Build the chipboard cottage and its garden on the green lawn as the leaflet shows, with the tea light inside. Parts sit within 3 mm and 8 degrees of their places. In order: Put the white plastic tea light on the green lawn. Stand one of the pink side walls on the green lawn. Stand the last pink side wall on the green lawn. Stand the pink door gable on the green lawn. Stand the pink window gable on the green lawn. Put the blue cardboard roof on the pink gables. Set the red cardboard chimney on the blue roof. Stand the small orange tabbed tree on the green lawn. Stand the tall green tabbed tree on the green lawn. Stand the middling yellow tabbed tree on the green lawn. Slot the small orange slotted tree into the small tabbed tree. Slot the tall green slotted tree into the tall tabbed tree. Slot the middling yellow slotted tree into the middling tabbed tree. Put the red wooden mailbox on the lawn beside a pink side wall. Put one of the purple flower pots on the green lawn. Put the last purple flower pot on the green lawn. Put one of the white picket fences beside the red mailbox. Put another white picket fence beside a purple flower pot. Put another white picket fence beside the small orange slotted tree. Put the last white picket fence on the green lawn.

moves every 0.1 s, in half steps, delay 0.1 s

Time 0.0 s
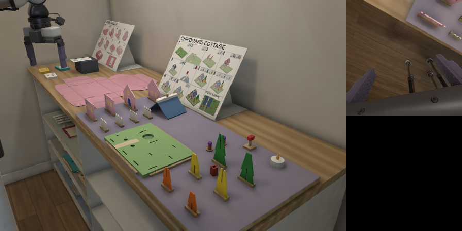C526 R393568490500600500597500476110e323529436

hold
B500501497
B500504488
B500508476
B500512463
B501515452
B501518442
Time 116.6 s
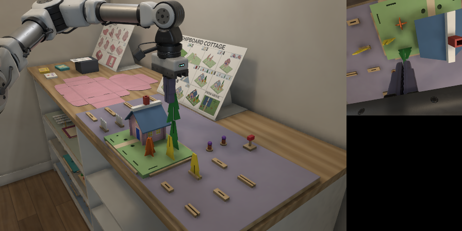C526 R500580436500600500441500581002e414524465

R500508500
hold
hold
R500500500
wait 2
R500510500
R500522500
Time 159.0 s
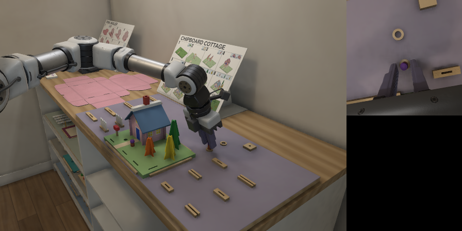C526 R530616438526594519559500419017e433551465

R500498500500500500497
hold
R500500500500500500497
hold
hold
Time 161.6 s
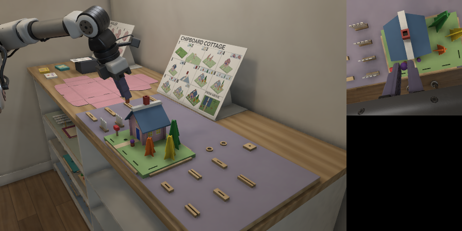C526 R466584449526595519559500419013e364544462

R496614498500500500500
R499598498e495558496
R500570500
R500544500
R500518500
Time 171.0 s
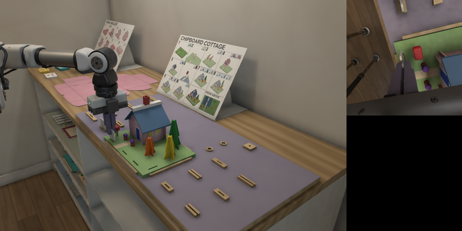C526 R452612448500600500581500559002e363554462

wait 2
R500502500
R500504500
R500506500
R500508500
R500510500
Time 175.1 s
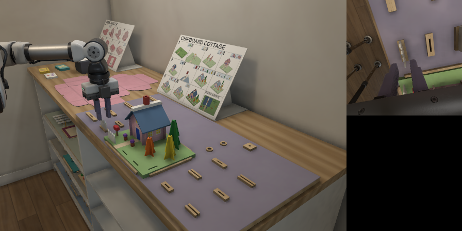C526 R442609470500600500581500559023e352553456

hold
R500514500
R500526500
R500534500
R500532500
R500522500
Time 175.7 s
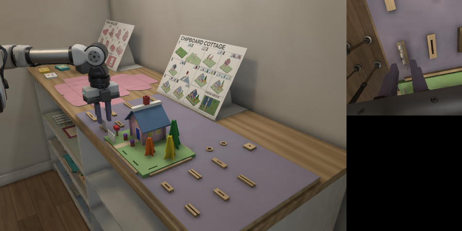C526 R442613470500600500581500559023e352555456

hold
hold
R500500500500500500478
hold
hold
hold
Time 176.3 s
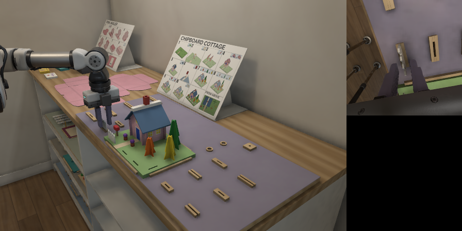C526 R442616470500600500581500559016e352556456

hold
hold
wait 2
R500488500
R500472500
R500448500
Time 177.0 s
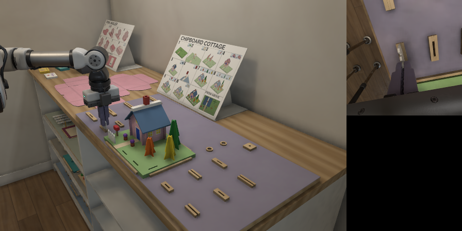C526 R442614470500600500581500559002e352556456

R503430494
R521428465
R542440432
R558464407
R563482397e566488536
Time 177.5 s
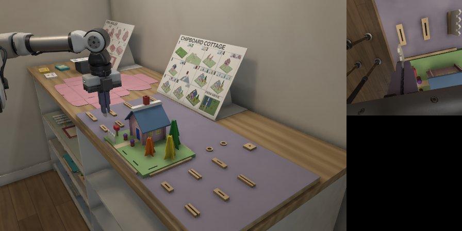C526 R447599461500600500581500559002e356548457

R566496393
R566504393
R566514393
R562524398
R544544427
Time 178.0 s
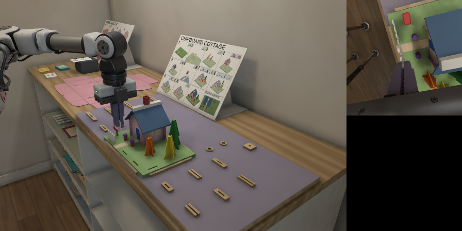C526 R463600435500600500581500559002e376544466

R523562459
R508558486
R502540496
R500518500
hold
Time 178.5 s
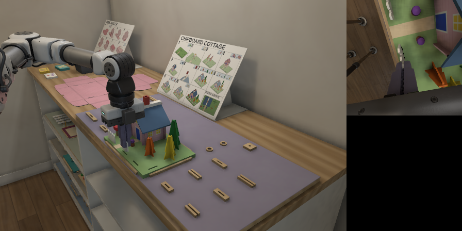C526 R468612427500600500581500559002e388549470

hold
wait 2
R500502500
R500504500
R500506500
R500508500
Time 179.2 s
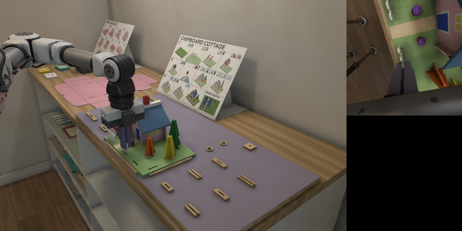C526 R468612427500600500581500559002e388549469

R500510500
R500510500
R500508500
R500508500
R500508500
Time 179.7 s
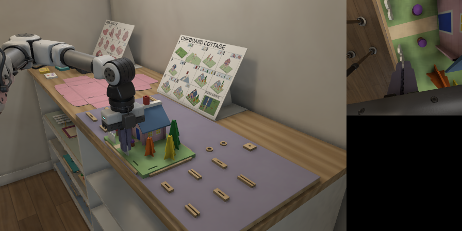C526 R468614427500600500581500559002e388550470

hold
hold
R500502500500500500510
R500502500500500500506
hold
hold
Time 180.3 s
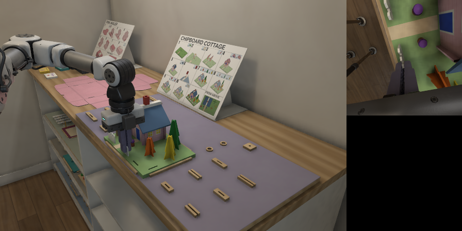C526 R468615427500600500581500559011e388551470

hold
hold
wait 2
R500488500
R500470500500500500516
R500446500
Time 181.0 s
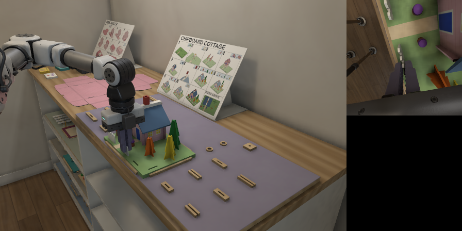C526 R468615427500600500581500559007e388550470

R500424500e501470497
R501400502
R500386509
R497392536501500502500
R496414569
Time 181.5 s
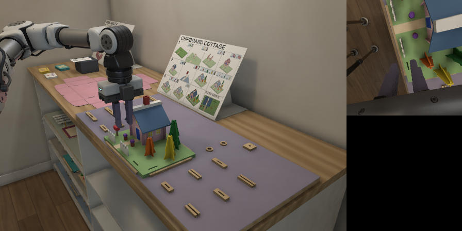C526 R468591428500600500581500558023e387541469

R494456602
R493496621
R492528627
R492540627
R491546625
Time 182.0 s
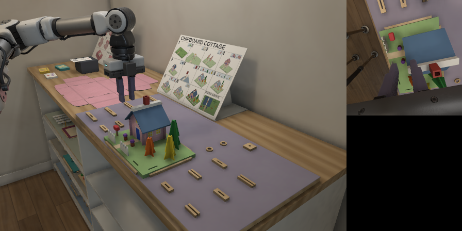C526 R466586454499600500581501558023e379540467

R491548625
R491550625
R492554620
R494564595
R495570565502500499500
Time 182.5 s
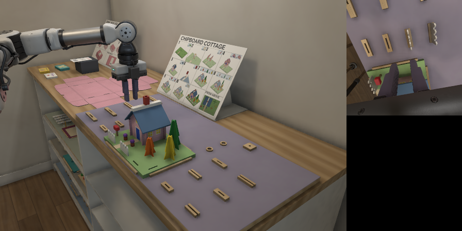C526 R465598484499600499581501559023e376547467

R498560533
R500542512
R502522499e500516500
Re499512503
hold
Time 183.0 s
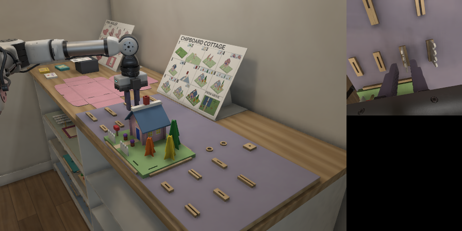C526 R464609490500600500581500559023e377554467

hold
hold
hold
R501514502
R501526502
R500534500
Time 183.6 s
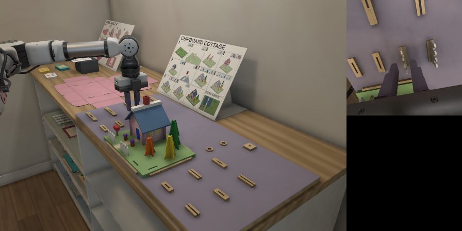C526 R464610490500600500581500559023e377555467

R499532498
R499520498
R500508500
hold
R500500500500500500478
hold
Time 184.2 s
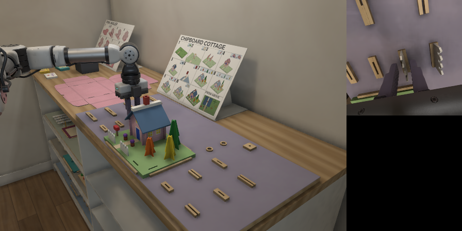C526 R464616490500600500581500559023e377558467

hold
hold
hold
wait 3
R498488501
R498472501
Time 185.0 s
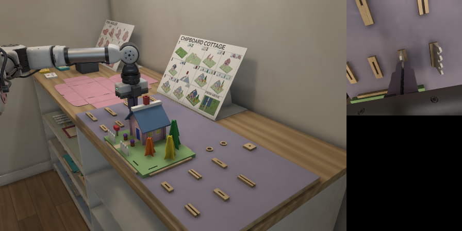C526 R464616490500600500581500559002e377558467

R500444500
R500420500
R501396497
R502384487
R508390457
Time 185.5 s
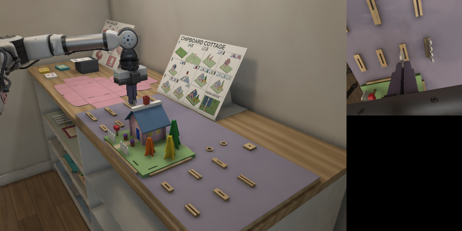C526 R464603490500600500581500559002e377550467

R514408423e503436494
R519438395e502436492
R521460382e508446493
R520482374
R522490373
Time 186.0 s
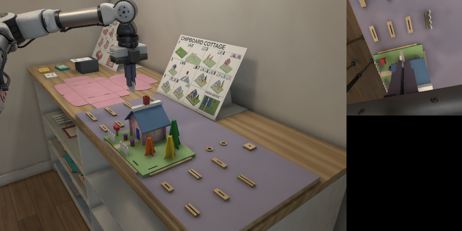C526 R467580471500600501581500558002e378534465

R523496370
R523498370
R523504370
R522514373
R521536380
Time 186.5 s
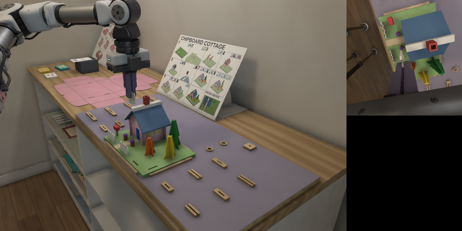C526 R472579439500600501581500559002e386528466

R519560392
R513590426
R507610459
R502612483
R501598493
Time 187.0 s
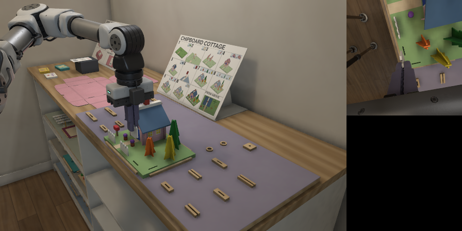C526 R476596417499600501581500559002e402531468

R499570498
R500544500
R499520503
hold
R500500500
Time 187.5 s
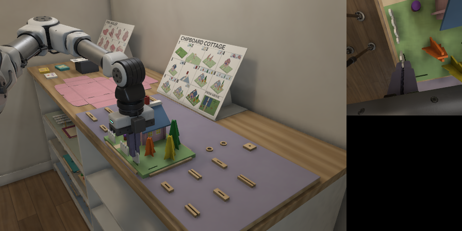C526 R476612416500600500581500559002e405538470

hold
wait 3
R502504499
R502506499
R500510500
R500508500
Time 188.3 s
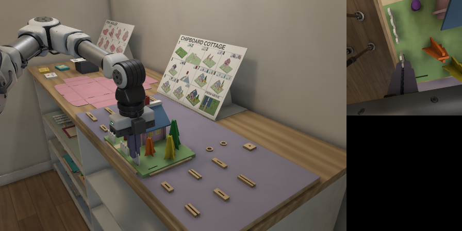C526 R476613416500600501581500559002e405538470

R500510500
R500510500
R500510500
R500506500
R500504500
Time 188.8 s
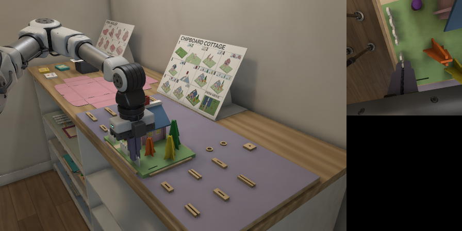C526 R476615416500600501581500559002e405539470

hold
hold
R500500500
hold
hold
hold
R500500500500500500510
R500500500500500500506
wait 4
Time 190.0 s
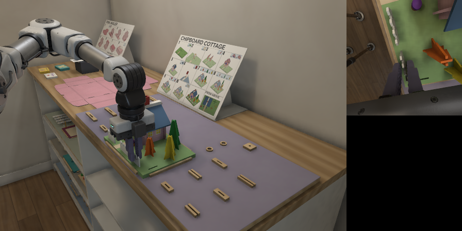C526 R476615416500600501581500559012e405539470

hold
hold
R500490500
R500476500500500500516
R500452500
R500430500
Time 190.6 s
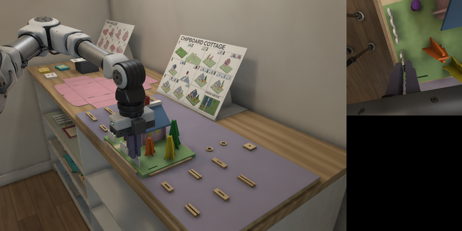C526 R476612416500600501581500559007e405538470

R501404502
R502388503
R501378511
R499382523
R500402557
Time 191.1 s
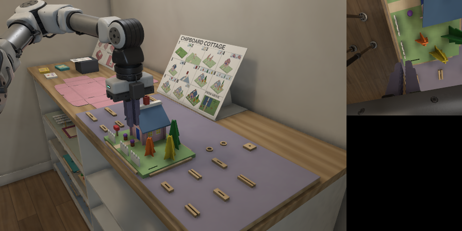C526 R476586417500600500581500559011e401527467

R500430590
R499466616
R499494625
R499516627
R499524627
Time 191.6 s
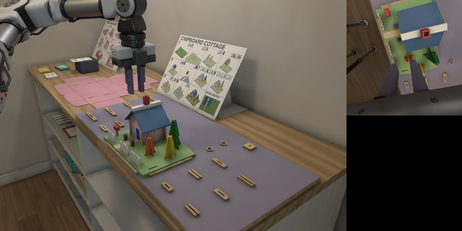C526 R476574441500600500581500558023e390526466

R499530627
R499530627
R500532626
R499532625
R501538624
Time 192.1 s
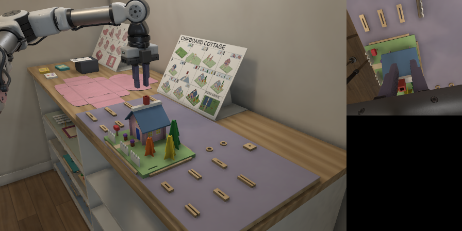C526 R476581473500600499581501559023e386534467

R501548619
R502568605
R500584585
R501592550
R502590520
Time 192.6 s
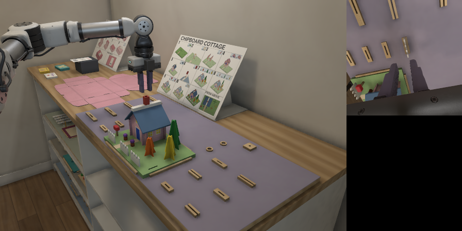C526 R476596498500600499581500559023e390542469

R503570501
R501544497
R500520500
hold
hold
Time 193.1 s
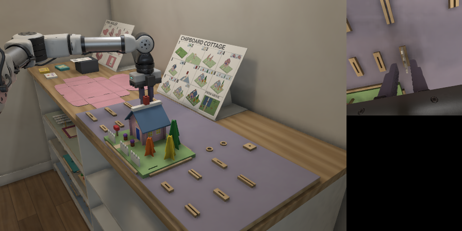C526 R476609499500600500581500559023e391549470

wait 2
R500512500
R502526499
R502536499
R500532500
R500520500
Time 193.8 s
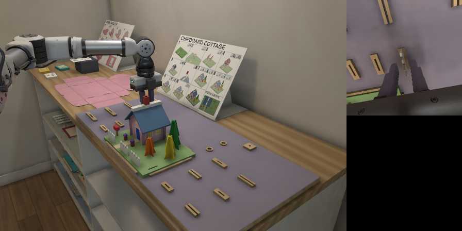C526 R477613499500600500581500559023e391551470

R500508500
hold
R500500500500500500478
hold
hold
hold
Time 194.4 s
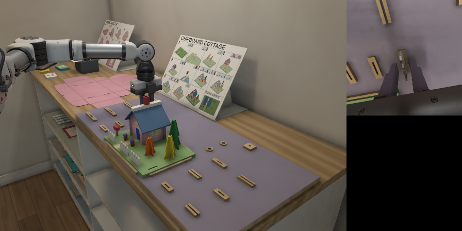C526 R477615499500600500581500559023e391552470

hold
hold
R500500500
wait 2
R500486500
R500468500
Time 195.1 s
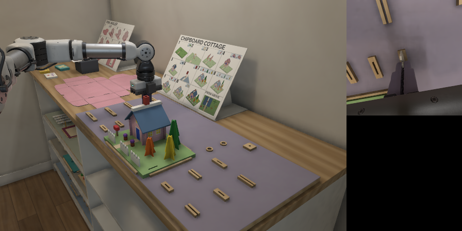C526 R477615499500600500581500559002e391552470

R500440500
R498416501
R498390501e503454498
R500376496500502500500
R504376475500512500500
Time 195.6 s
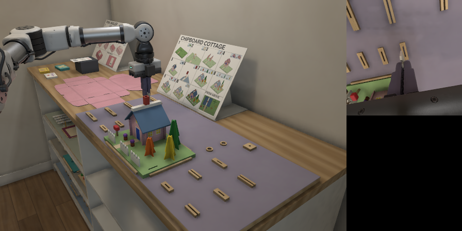C526 R477596499500600500581500559002e391545470

R508386449500526500500
R513410417498542501500
R516436394498554501500
R519464379498562501500
R519482376500564500500e506476494
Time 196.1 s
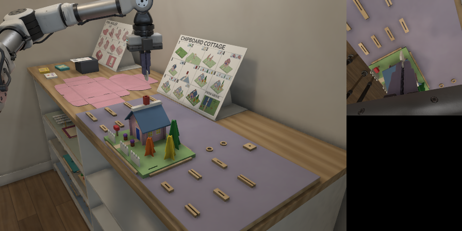C526 R479572481500600500595500530002e391533468

R518494375500564500500e509468492
R518496375498562501500e518472495
R520498374498562501500e531490501
R521498375498564501500
R519500376498564501500
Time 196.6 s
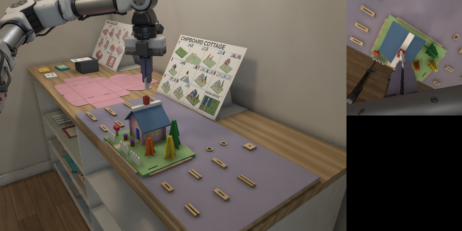C526 R483571450500600501597501476002e395527467

R518502375497564499500
R518514375499562498500
R519532379500562500500
R517562396500554500500
R513590417498542501500
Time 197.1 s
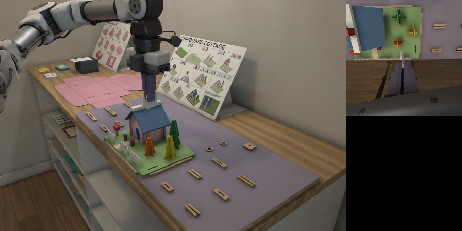C526 R487575419500600501570501429002e410528467

R506614450497524499500
R503624477
R499620494499502498500
R499604498
R500574500
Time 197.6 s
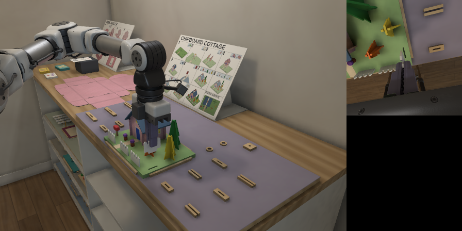C526 R489603410500600500559500419002e419541468

R500546500500500500500
R500520500
hold
R500500500
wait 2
R500502500
R500504500
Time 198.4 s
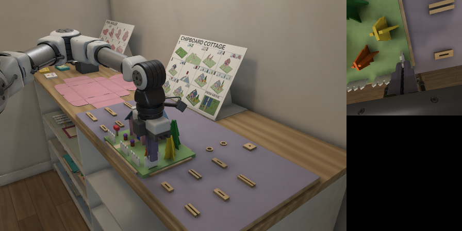C526 R489612410500600500559500419002e420547469

R500506500
R500508500
R500508500
R500508500
R500508500
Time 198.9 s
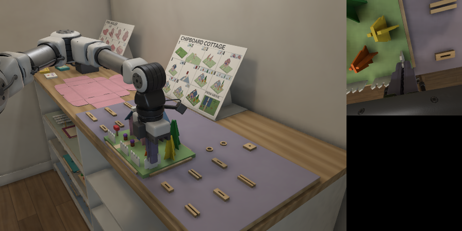C526 R489613410500600500559500419002e420548469

R500510500
R500508500
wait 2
R500502500500500500510
R500502500500500500506
hold
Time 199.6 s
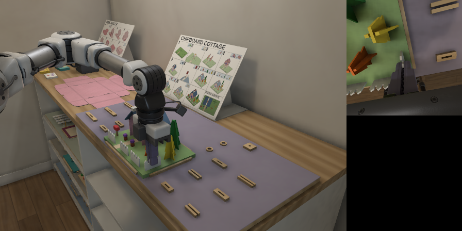C526 R489615410500600500559500419002e420548469

hold
hold
hold
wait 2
R500488500
R500470500501500502540
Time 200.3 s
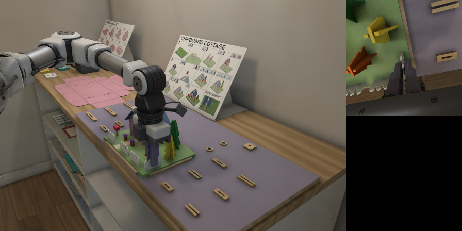C526 R489615410500600500559500419007e420548469

R500444500501500502540
R500422500500500500540
R496398505500500500540
R488384507500500500540
R457392518500500500540
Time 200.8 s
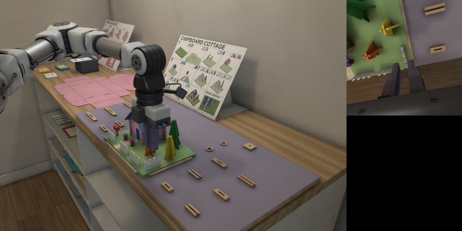C526 R488600410500600500559501419022e419540468

R423414530500500500540
R394446544500500500540
R384468547500500500540
R388482545498500501540
R400488538498500501528e367512477
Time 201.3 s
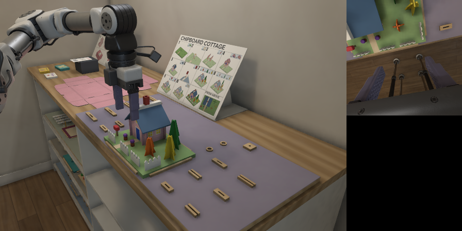C526 R470581418500600501559500419082e395534469

R426492528e395488470
R453496518e431482475
R478498510
hold
hold
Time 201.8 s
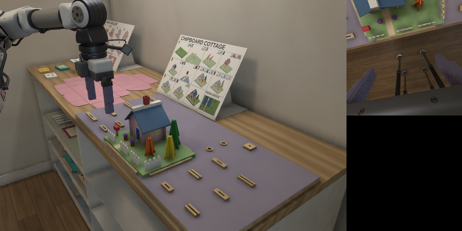C526 R453578425500600500559500419110e372534464

hold
hold
hold
hold
hold
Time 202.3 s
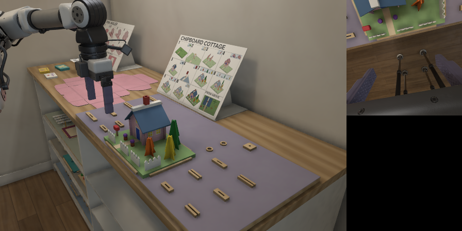C526 R453578425500600500559500419110e372534464

hold
hold
hold
hold
hold
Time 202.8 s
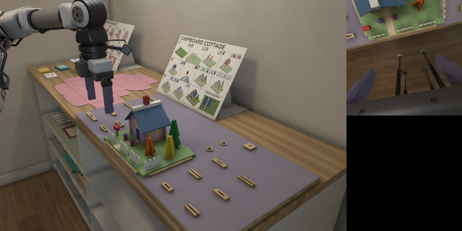C526 R453578425500600500559500419110e372534464

done
